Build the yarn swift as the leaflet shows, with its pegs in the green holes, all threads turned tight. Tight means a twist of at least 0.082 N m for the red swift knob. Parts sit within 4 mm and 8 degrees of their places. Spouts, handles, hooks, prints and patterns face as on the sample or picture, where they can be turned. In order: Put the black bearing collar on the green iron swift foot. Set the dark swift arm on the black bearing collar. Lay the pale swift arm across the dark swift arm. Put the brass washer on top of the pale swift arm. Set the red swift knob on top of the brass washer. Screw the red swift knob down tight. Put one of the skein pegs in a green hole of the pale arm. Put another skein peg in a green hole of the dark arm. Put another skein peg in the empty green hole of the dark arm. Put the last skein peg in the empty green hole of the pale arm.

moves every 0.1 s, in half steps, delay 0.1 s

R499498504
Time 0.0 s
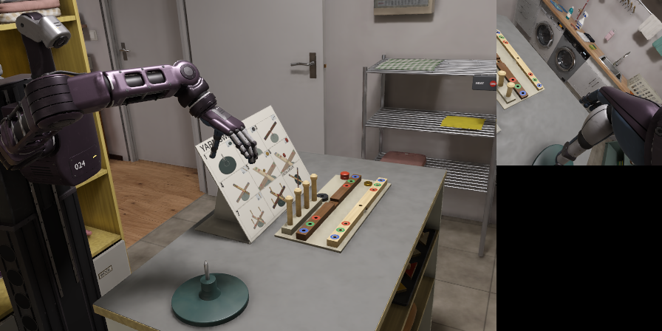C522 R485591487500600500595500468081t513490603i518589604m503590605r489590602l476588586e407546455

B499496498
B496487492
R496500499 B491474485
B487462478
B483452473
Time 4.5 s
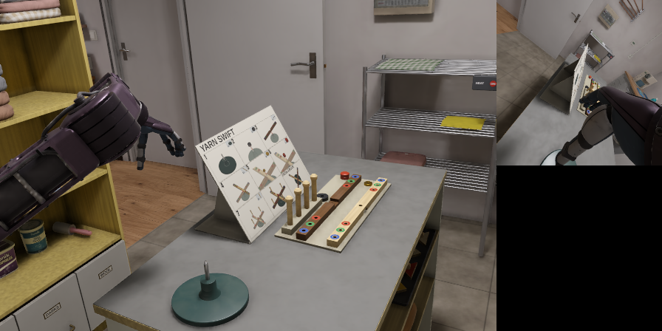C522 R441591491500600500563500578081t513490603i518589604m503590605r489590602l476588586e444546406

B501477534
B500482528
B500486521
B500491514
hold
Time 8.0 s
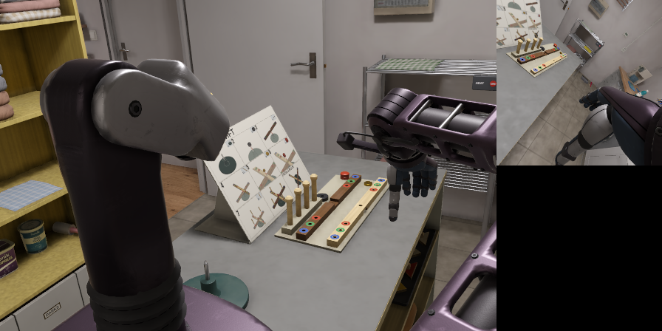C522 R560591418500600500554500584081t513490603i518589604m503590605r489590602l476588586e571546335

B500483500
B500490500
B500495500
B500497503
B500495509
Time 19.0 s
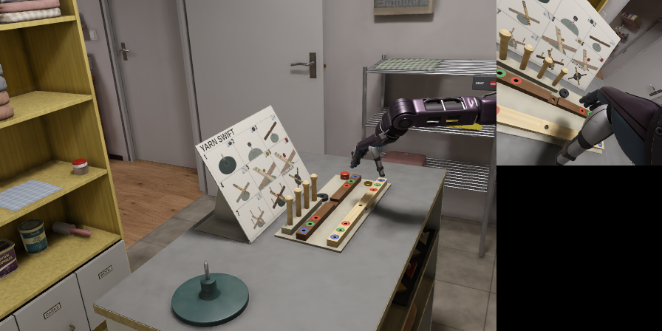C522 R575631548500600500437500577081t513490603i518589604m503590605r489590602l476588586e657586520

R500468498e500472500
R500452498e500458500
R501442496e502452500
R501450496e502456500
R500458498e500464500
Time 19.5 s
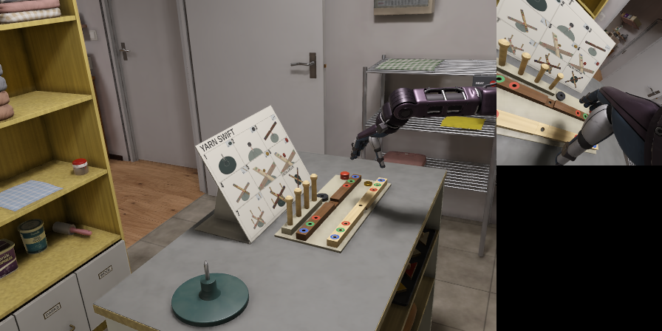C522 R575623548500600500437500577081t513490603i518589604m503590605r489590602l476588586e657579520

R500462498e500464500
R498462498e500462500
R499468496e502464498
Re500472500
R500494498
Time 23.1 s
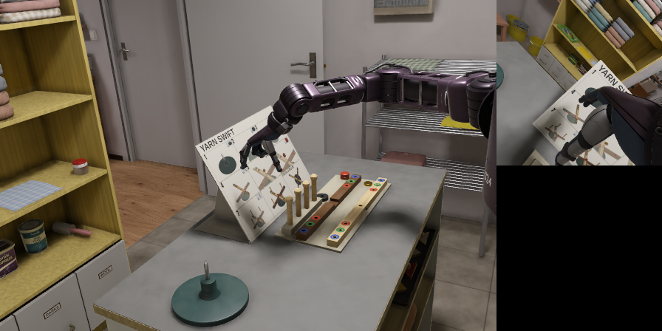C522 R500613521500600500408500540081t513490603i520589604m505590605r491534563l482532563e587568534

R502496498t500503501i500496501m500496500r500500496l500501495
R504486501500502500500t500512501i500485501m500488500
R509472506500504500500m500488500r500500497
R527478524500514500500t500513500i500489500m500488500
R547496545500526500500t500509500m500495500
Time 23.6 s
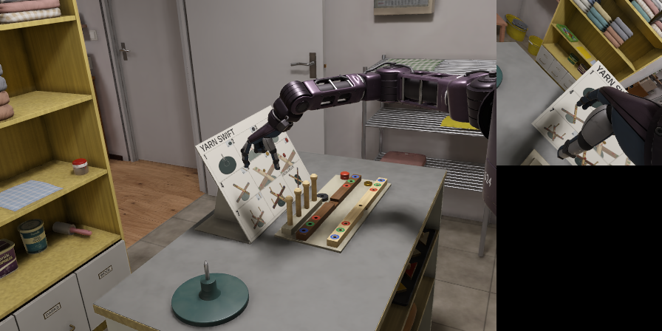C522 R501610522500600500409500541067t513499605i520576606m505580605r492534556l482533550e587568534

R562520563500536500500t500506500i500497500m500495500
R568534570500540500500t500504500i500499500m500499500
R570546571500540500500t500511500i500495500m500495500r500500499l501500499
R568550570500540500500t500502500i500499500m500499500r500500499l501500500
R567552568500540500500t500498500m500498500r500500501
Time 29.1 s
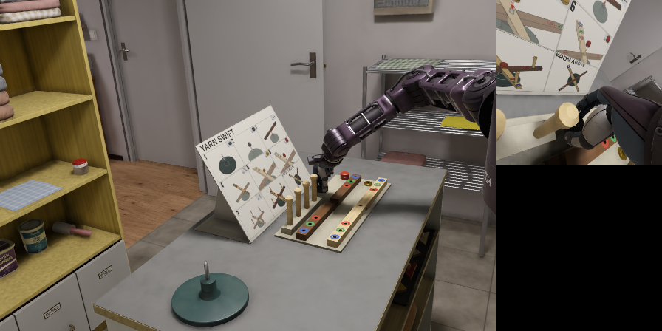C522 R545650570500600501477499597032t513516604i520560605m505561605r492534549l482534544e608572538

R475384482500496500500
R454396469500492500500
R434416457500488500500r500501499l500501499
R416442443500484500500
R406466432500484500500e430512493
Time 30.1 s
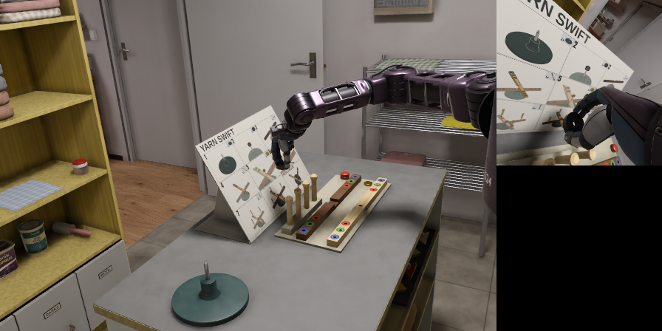C522 R513621544500600500457499590032t513516604i520560605m505561605r491536547l482535543e593569536

R428492398500480500500e429488470
R433492397500480502500e428484466
R438494392500480502500e431480462
R442496391500480500500
R445496389500482500500
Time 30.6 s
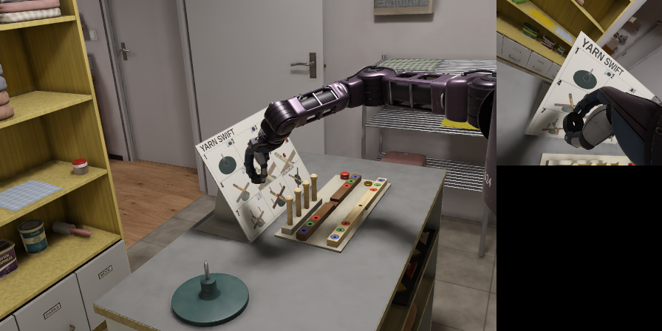C522 R496619519499600501442499582032t513516604i520560605m505561605r491536547l482535543e575567528

R447498388500482500500
R447498386500480502500
R450498384500480502500
R451498387500480500500
R451498389500482500500
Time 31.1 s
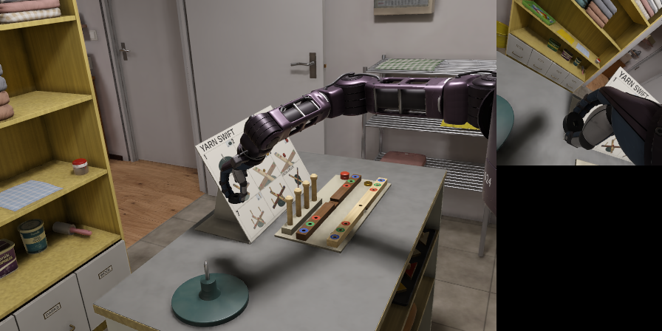C522 R483619492499600500430499571032t513516604i520560605m505561605r491536547l482535543e558568514

R451500389500482500500
R454502392500482502500
R457506396500482502500
R461514407500484502500
R465522417500486500500e463454416
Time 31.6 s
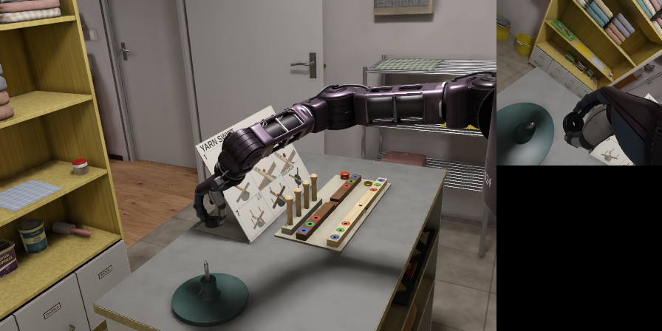C522 R471620466499600500420499560032t513516604i520560605m505561605r491536547l482535543e546570496

R476532441500490500500
R484530470502496502500e483456449
R497530485
R499512496500498502500
R502506498
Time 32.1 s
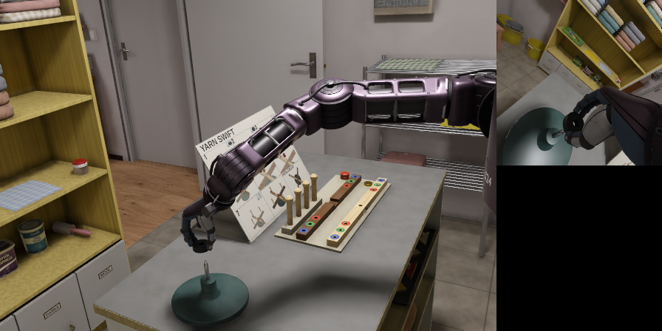C522 R466627456499600501416499555032t513516604i520560605m505561605r491536547l482535543e540563481

hold
hold
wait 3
R504498499
hold
hold
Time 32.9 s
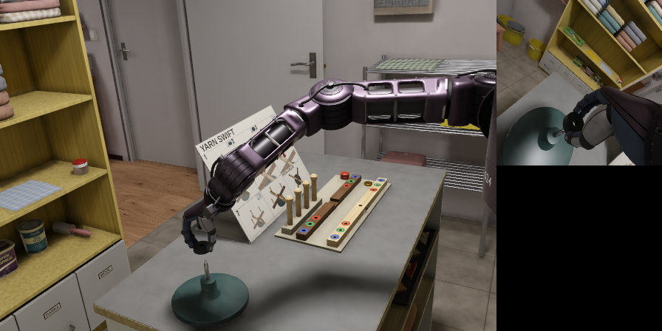C522 R466628456499600500416499554032t513516604i520560605m505561605r491536547l482535543e540564481

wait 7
R504512499
R506526501
R506534501502500500500
R506534501
R504530499
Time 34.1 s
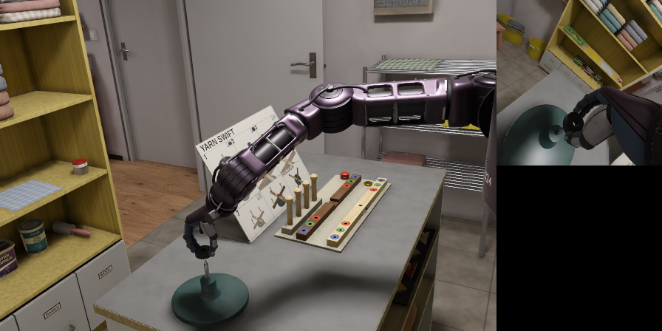C522 R467632457499600501416499554032t513516604i520560605m505561605r491536547l482535543e540566481

R502524500
R502518498
R502512498
R502506498
hold
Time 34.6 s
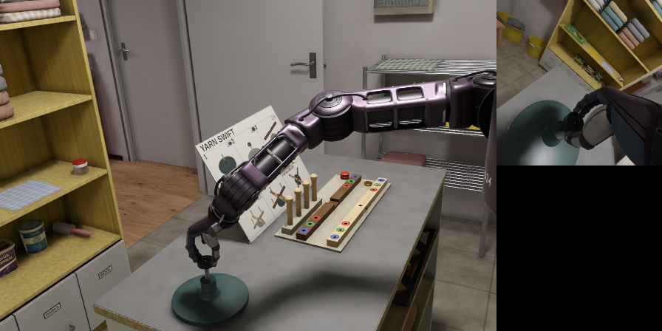C522 R467638457499600501416498554032t513516604i520560605m505561605r491536547l482535543e540570480

hold
hold
R502512498
R502524498
R502534498
R500536498
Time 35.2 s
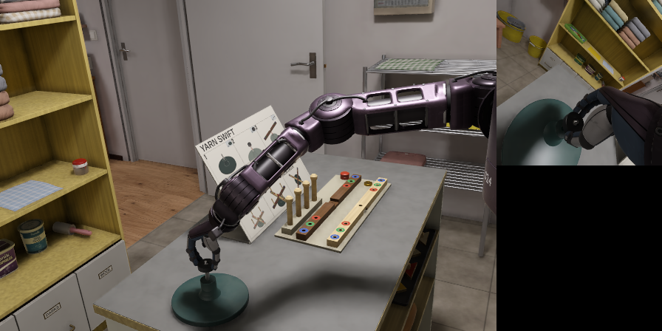C522 R467641457499600501416499554032t513516604i520560605m505561605r491536547l482535543e540572480

R502532498
R503522497e497510487
hold
R502502498
hold
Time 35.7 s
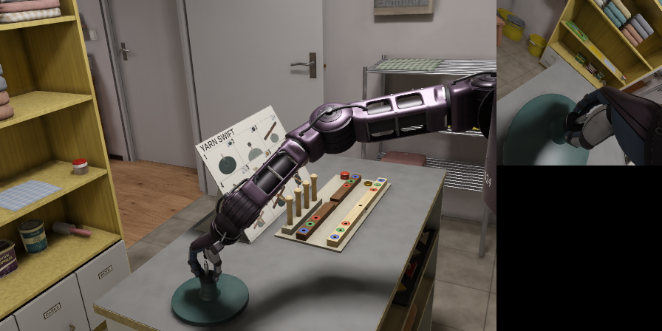C522 R467648457499600501416498554032t513516604i520560605m505561605r491536547l482535543e540575477

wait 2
Rt501510499i499495499m500495499
Rt500503500i500498500m500498500
Rt500499500i500501500m500501500
Rt500497500i500503500m500503500
Rt500497500i500504500m500504500
hold
Rt500499500i500503500r500500501l500500501
Rr500498505l500500503
Rt499501500r500499504l500499503
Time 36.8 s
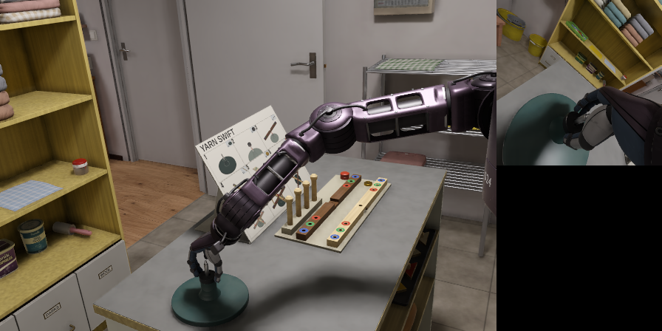C522 R467648457499600501416499554040t513512605i520565606m505565606r491536547l482535543e540575477

Rr500498504l501498504
Rr500500504l500499503
Rr500500504
hold
Rl500500501
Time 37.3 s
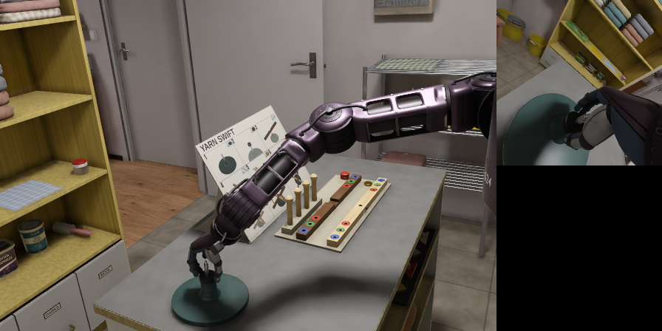C522 R467648457499600501416498554040t513513605i520566606m505565606r491534554l481534548e540575477

R500488498t500504500i500498500m500498500l501499502
R500468498t501509499i500495499m500495499r500500499l501499500
R507444504t500504499i500497499m500498499r500500501l501499501
R515426516t500499500i500499500
R535430538m500502500
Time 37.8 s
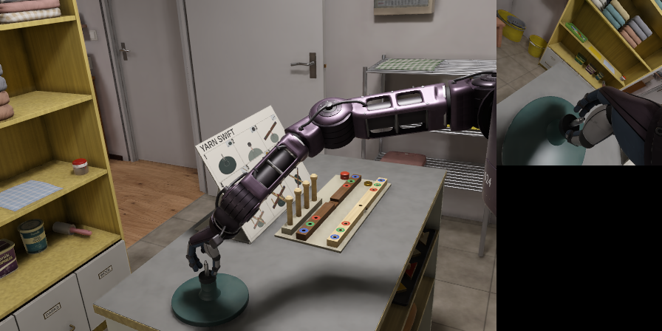C522 R467643457499600501416498554030t513519604i520562605m505562605r491534555l482533549e540572479

R558452564
R574474584i500501500
R580484591
R580488591e562468598
R580486591500500498500
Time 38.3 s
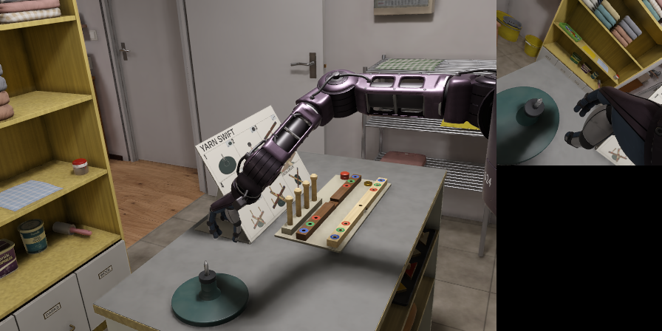C522 R480632473498600501416498554036t513515604i520563605m505564605r491534556l482532550e549562502

R580486591
R580486591
R580488591
R580488591e600494573
R580486591
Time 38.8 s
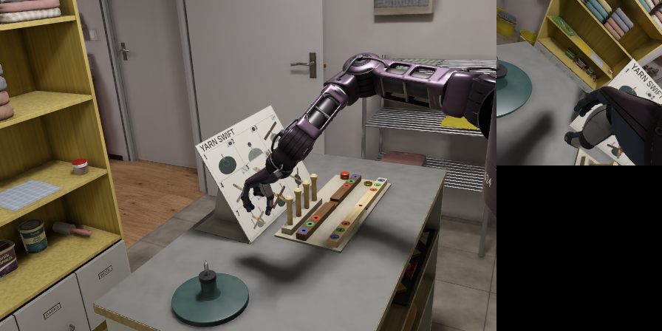C522 R500629496499600501416498554036t513515604i520564605m505564605r491534556l482532550e568558523

R580486591
R580486591500500498500
R578486591
R578486591
R578486591
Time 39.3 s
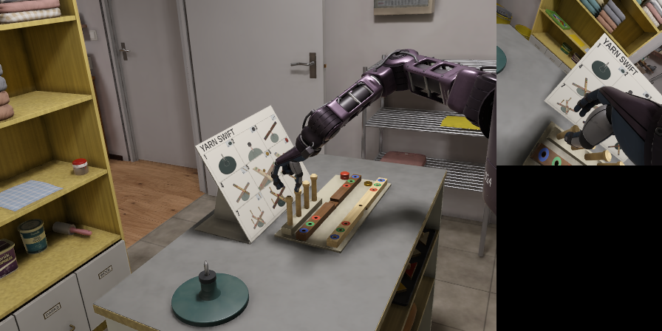C522 R519625519499600501416499554036t513515604i520564605m505564605r491534556l482532550e596560537

R578486591500498500500
R580486591
R579490589
R575496586500500498500
R570508583
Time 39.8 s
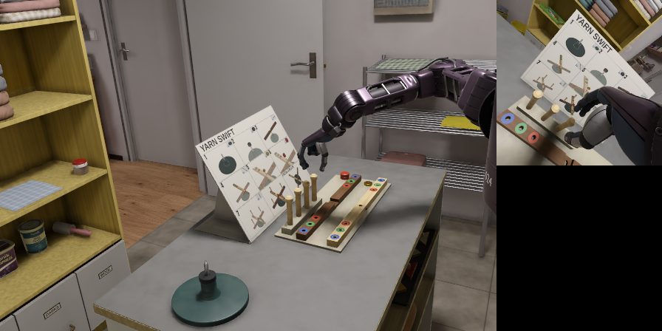C522 R538622541499600500415499553036t513515604i520564605m505564605r491534556l482532550e625568538

R565522578
R555540565e542518487
R543554548
R530564533
R516568520
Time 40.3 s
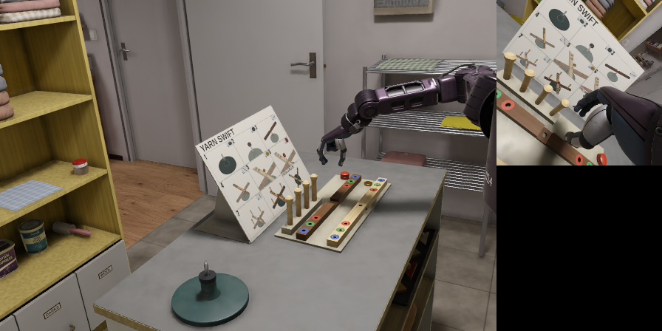C522 R553629559500600500415500553036t513515604i520564605m505564605r491534556l482532550e638573535

R508568510
R502566502e471486510
R500562498e462480512
R499556496e463482510
R500542498e470490508
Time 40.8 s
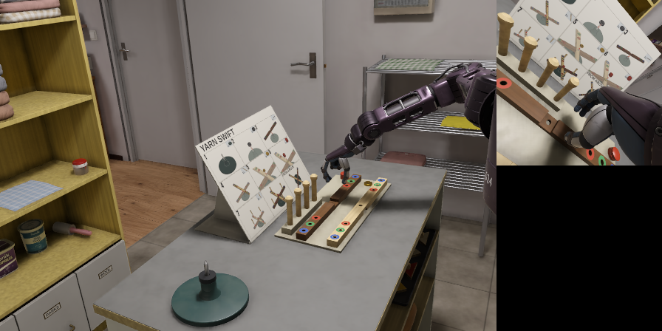C522 R556646562500600500415500553036t513515604i520564605m505564605r491534556l482532550e634571537

R498524498e474492507
R498510498
hold
hold
hold
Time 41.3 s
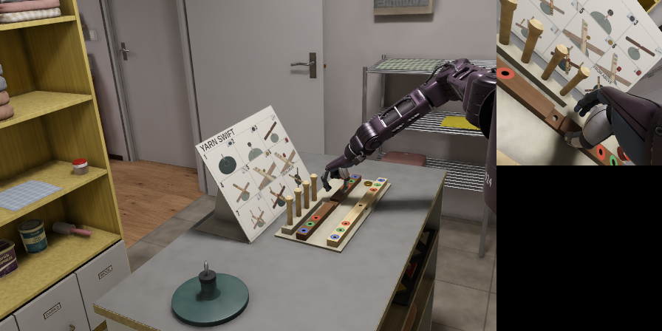C522 R555652562500600500415500553036t513515604i520564605m505564605r491534556l482532550e629569538

hold
R498500498
hold
hold
R498500498
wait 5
R500512498
R500526500
R498534500e464494506
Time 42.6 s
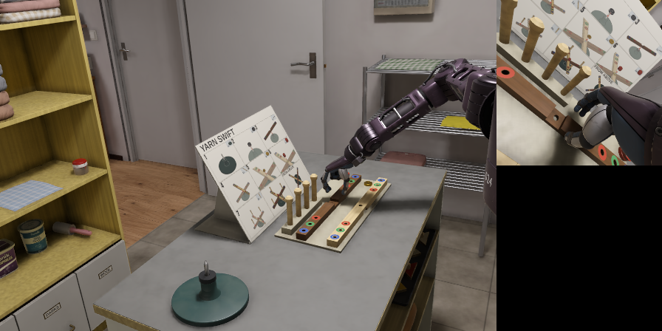C522 R555653562500600500415500553036t513515604i520564605m505564605r491534556l482532550e628569538

R498532498e462494506
R501520496
hold
R500500498
hold
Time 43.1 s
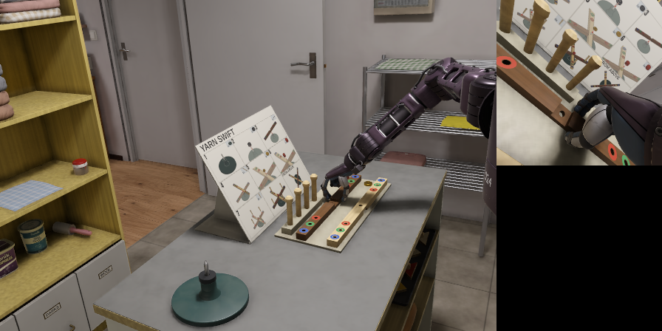C522 R555659562500600500415500553036t513515604i520564605m505564605r491534556l482532550e623568539

hold
hold
Rt500505500i500495500m500496500
hold
Rt500505500i500495500m500496500
Rt500504500i500495500m500496500
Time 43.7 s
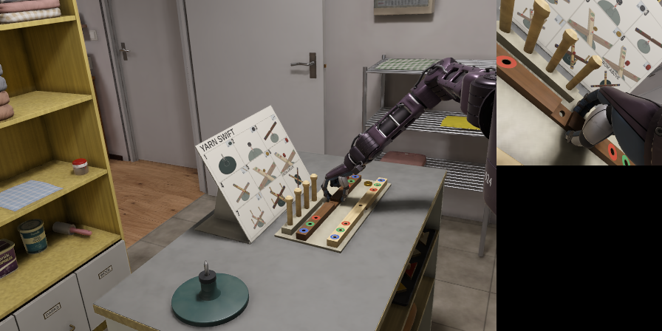C522 R555659562500600500415500553030t513519605i520560605m505561605r491534556l482532550e622568539

Rt500499500i499500500m500496500
Rt500504499i499497500m500499500
Rt501516496i499493498m500495498r500500498l500501499
Rt503527491i499487496m499490496l501500498
Rt503529489i499485495m499488495r500500497
Rt503529489i498484495m499487495l501500498
R498498498r500500498l500500498
Rr500500498l500500498
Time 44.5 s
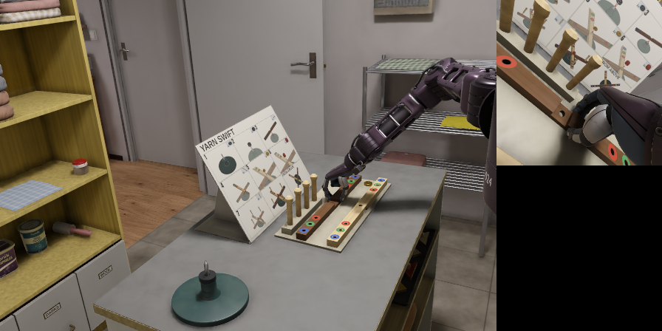C522 R555659562500600500415500553024t513522604i520558605m505558605r491534553l483533547e622568539

Rm500487495r500500498l500500498
R500498498498500500500
R500494498493500503500r500500498l500501498
R500486500490500506500
R500468500490500506500
R500448500492500507500r500501498l500501499
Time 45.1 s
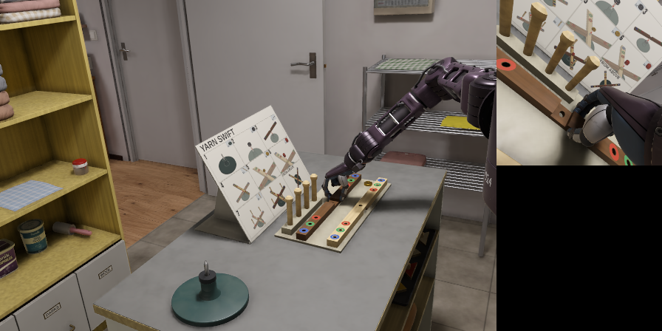C522 R555658562498600496415501553024t512522604i519558605m505558605r492534550l482534544e623568539

R499418496
R494394489498498502500
R484386470500494500500
R472394449500490500500
R454412428500486500500r500501499l500501499
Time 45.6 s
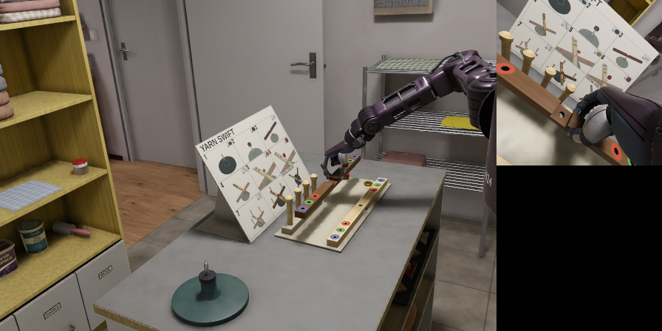C522 R554638561496600493415500552024t512522604i519558605m505558604r492535548l482535543e634563537

R444434412500484500500
R436458400500482500500
R433474395500480500500
R434486393498480500500
R434490393498480500500
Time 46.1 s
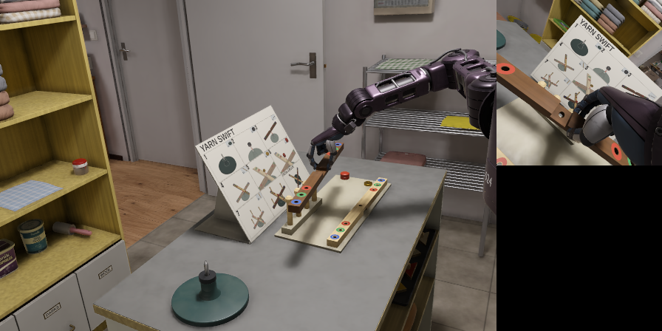C522 R541624540497600493408500540024t512522604i519558605m505558604r492536547l482536543e629563538

R434492391500480500500
R432490393500480502500
R431490395500480502500
R429490394498480502500
R427490396500480500500e395508483
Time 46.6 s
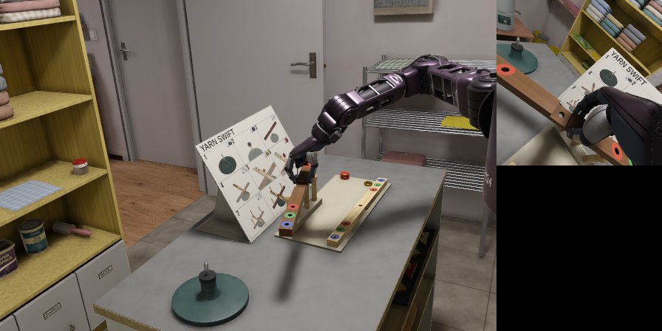C522 R525621514498600492403500524024t512522604i519558605m505558604r492536547l482536543e610565539

R426492400500480500500e393504474
R421490403500480500500e396502469
R419492404500480502500e398500461
R416492410500480502500e402502454
R411492413500480502500e400500443
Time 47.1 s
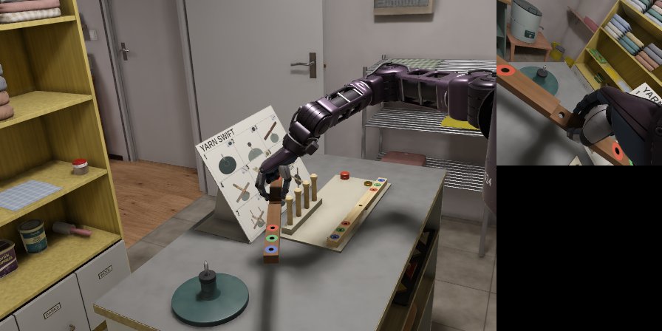C522 R506620490500600492400501507024t512522604i519558605m505558604r492536547l482536543e583567532

R408494418498480500500
R402494423498480502500
R398496432500480502500
R396500442500482502500
R402510452500484502500
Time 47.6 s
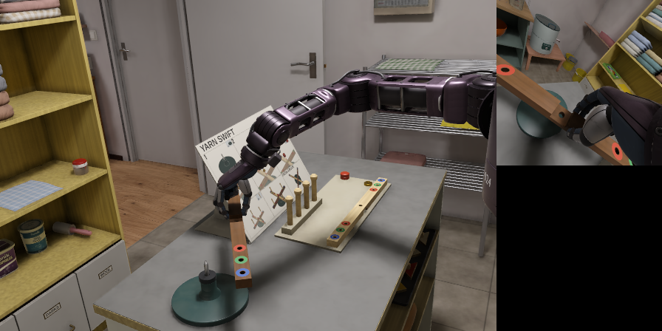C522 R482619471501600492401501490024t512522604i519558605m505558604r492536547l482536543e560567516

R413520458500486502500
R441534472500490502500
R468540487
R490532498
R500516502
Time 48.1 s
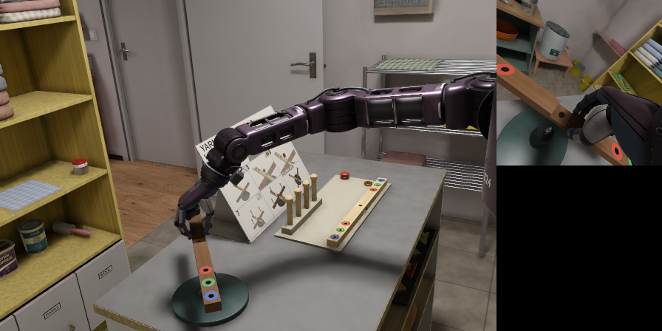C522 R464625462502600491402501479024t512522604i519558605m505558604r492536547l482536543e547573498

hold
R502500498
hold
hold
R502498498
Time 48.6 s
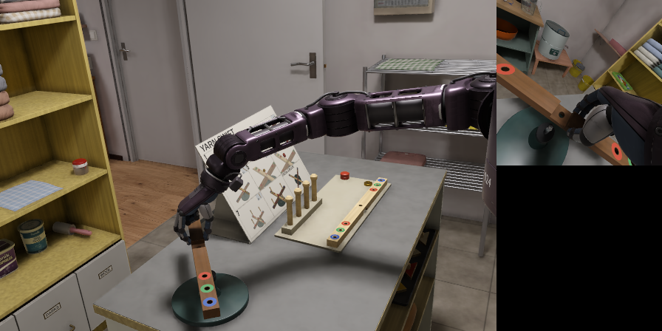C522 R463628462502600491402500479024t512522604i519558605m505558604r492536547l482536543e547574497

hold
hold
R504496499
hold
hold
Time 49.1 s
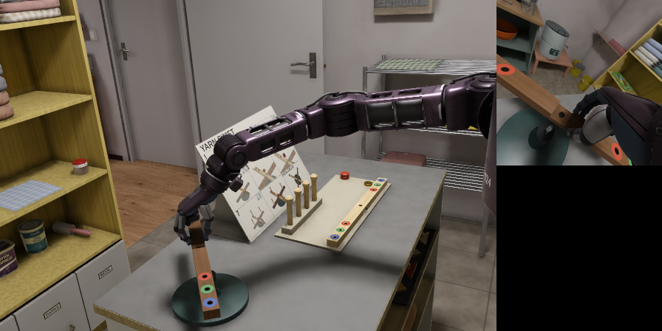C522 R464628462502600491402500480024t512522604i519558605m505558604r492536547l482536543e547574497

hold
R503498497
hold
hold
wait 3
R506508499
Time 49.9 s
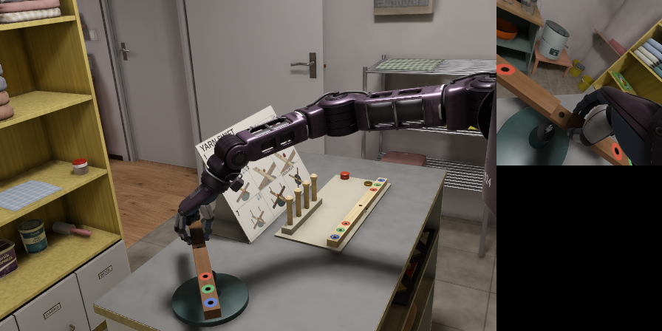C522 R464628463502600491402500480024t512522604i519558605m505558604r492536547l482536543e547574497

R510518502498500498500
R514526503497500497500
R512524503497500497500
R510524500
R506518499
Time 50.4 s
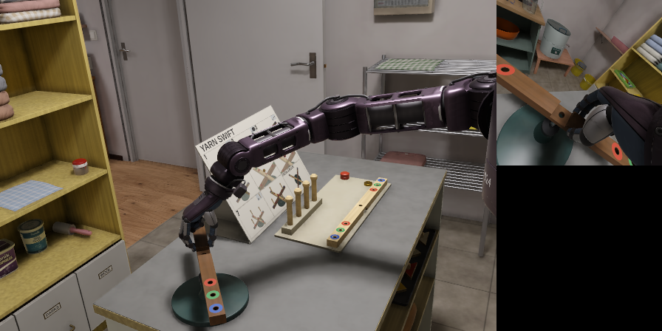C522 R466633463504599490402501479024t512522604i519558605m505558604r492536547l482536543e548577498

R502510498
hold
hold
hold
R503500497
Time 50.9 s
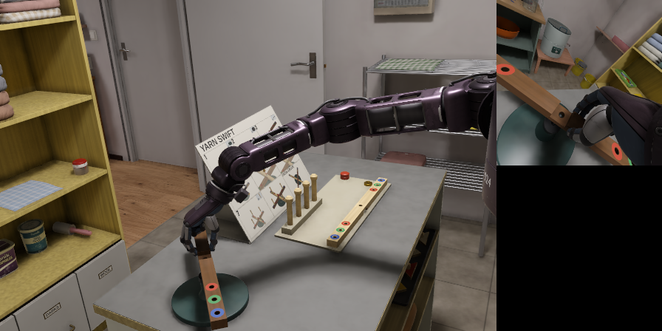C522 R466635463504599490402501479024t512522604i519558605m505558604r492536547l482536543e548578498

R503504497
R503508497
R502508498
Re497498497
hold
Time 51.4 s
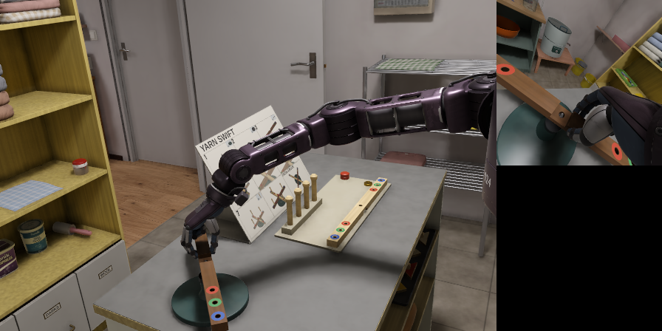C522 R466637463504599490402501479024t512522604i519558605m505558604r492536547l482536543e548579498

hold
hold
R503512497
R503524497
R502530498
